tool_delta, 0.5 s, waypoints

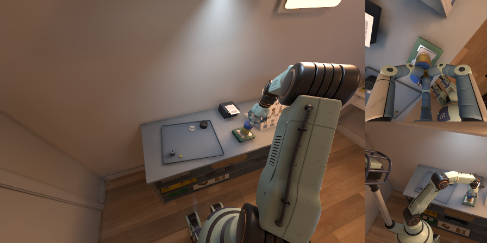R 446 583 514, 0 100 0, 27 0 -96, 10, tips 0 -13 131, 12 5 131, -11 7 131. Base. Camera 1515, 0 74 67, 100 0 0

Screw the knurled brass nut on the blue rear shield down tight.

R500500501500500409502t500499500i501501500m499501500 B500500500
